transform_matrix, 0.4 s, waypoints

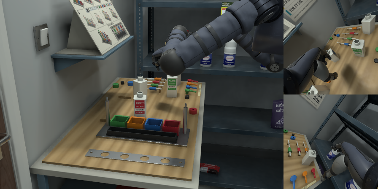R 539 -200 268, 41 -11 -91, 88 -23 42, 96, tips 15 -12 123, 21 106 124, 4 106 125, -13 107 122, -28 104 102. L 530 134 201, 4 -4 -100, -99 9 -4, 34, tips 15 -13 124, 15 -80 125, 6 -44 74, -10 -40 66, -22 -39 60. Base. Camera -342 1260 610, 63 -70 -35, -75 -67 -1
right matrix: 0.258 0.876 0.409 0.539 0.966 -0.233 -0.111 -0.200 -0.002 0.423 -0.906 0.268; gripper: 0.096; thumb: 0.015 -0.012 0.123; index: 0.021 0.106 0.124; middle: 0.004 0.106 0.125; ring: -0.013 0.107 0.122; little: -0.028 0.104 0.102
left matrix: -0.094 -0.995 0.040 0.530 -0.995 0.092 -0.036 0.134 0.033 -0.043 -0.999 0.201; gripper: 0.034; thumb: 0.015 -0.013 0.124; index: 0.015 -0.080 0.125; middle: 0.006 -0.044 0.074; ring: -0.010 -0.040 0.066; little: -0.022 -0.039 0.060
base: 0.000 0.000 0.000

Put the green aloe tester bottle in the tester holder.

right matrix: 0.257 0.876 0.409 0.539 0.966 -0.233 -0.109 -0.200 -0.001 0.423 -0.906 0.267
left matrix: 0.380 -0.925 0.001 0.584 -0.925 -0.380 0.001 -0.017 -0.001 -0.002 -1.000 0.171; index: 0.015 -0.080 0.126; ring: -0.010 -0.041 0.067; little: -0.021 -0.039 0.060
